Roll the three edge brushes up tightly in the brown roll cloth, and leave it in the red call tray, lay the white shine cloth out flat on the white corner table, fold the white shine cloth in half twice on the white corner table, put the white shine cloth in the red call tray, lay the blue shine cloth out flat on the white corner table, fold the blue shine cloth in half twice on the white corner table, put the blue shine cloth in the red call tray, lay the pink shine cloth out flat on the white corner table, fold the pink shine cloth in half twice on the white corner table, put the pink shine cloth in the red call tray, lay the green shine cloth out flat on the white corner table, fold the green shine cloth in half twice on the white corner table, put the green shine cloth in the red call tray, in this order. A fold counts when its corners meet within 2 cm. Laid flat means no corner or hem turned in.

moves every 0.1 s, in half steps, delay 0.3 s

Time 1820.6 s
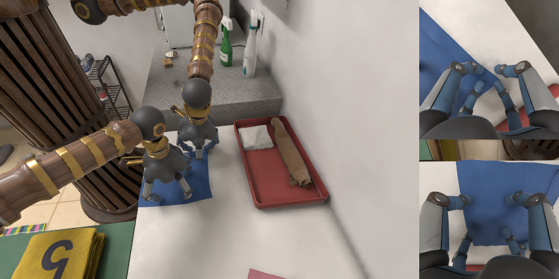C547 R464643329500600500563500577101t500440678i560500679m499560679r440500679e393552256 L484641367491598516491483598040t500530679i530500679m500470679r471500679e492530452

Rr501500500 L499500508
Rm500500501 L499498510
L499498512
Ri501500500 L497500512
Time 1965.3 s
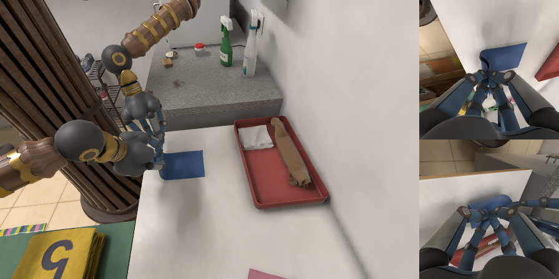C547 R453624343515587548560454565004t500489676i511498675m500512677r488505676e357553250 L451623362520593469571508570002t500510680i511497683m500489684r491500680e494524464

R532496499498500526500 L537498509500500526500
R534502499498500526500 L539506509500500526500
R538508499498500526500 L541510509498500528500
R538510499496500526500 L543514509498498528500e495526539
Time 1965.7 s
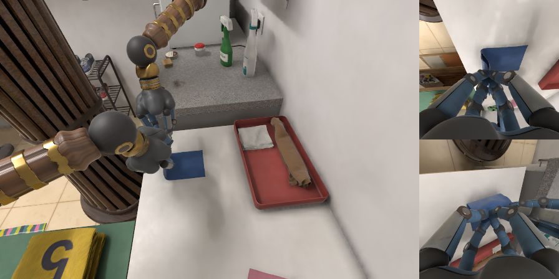C547 R459622343498588547568467565004t500489676i511498675m501512677r488505676e374549252 L458621362502595468568522570002t500510680i511497683m500489684r491500680e494522477

R536512501496500524500 L541516509498498526500e496528528
R532512499498500522500e573498534 L535516509500500522500e494536523
R524510498499500518500e557496530 L527512510499500518500e493538517
R518504499497500512500 L521508508499500512500
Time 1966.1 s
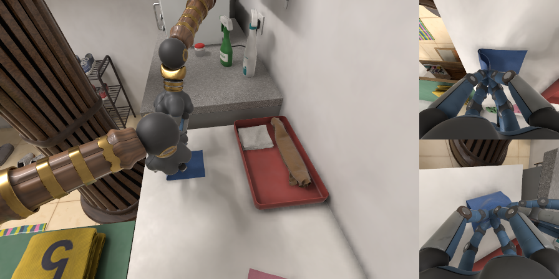C547 R467625344481587546573481566004t500489676i511498675m501512677r488505675e391548259 L467624363483593466561537570002t500510680i511497683m500489684r491500680e493527485

R506506500 L511508507500500506500
R502500496
hold
L498500506
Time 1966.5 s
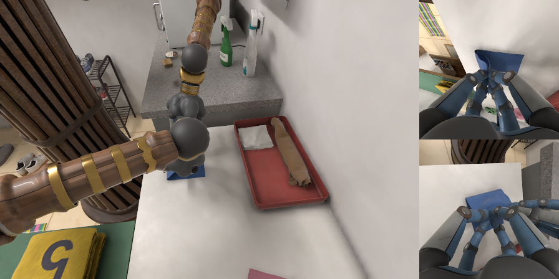C547 R471627344472584546574489566004t500489676i511498675m501512677r488505675e400548263 L471626363474590465557544569002t500510680i511497683m500489684r491500680e492533488

hold
hold
hold
hold
hold
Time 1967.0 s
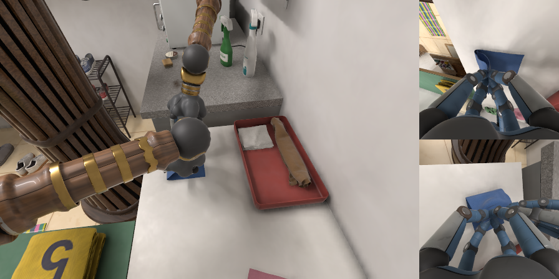C547 R471627344472585545574489566004t500489676i511498675m501512677r488505675e400548263 L471626363474590465557544569002t500510680i511497683m500489684r491500680e492533488

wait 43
R504504498500500504500 L507506507502500504500
R512510499499500508500 L515514507503500508500
R520516498499500512500 L523520506501500512500
R524520500499500516500 L527524508501500516500
R524522500497500516500 L529526508501500516500
